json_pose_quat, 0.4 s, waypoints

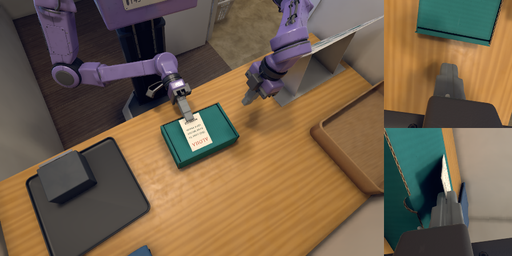R 472 -38 97, 97 -2 -24, 24 0 97, 0. L 533 135 177, 0 -20 -98, -100 1 0, 0. Base. Camera 748 -216 713, -35 25 -90, 46 89 7
{"right": {"position": [0.472, -0.038, 0.097], "rotation": [0.440, 0.562, 0.552, 0.431], "gripper": 0.000}, "left": {"position": [0.533, 0.135, 0.177], "rotation": [0.072, 0.699, -0.708, 0.073], "gripper": 0.000}, "base": [0.000, 0.000, 0.000]}

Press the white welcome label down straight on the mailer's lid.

{"right": {"position": [0.472, -0.039, 0.093]}, "left": {"position": [0.547, 0.056, 0.149]}}
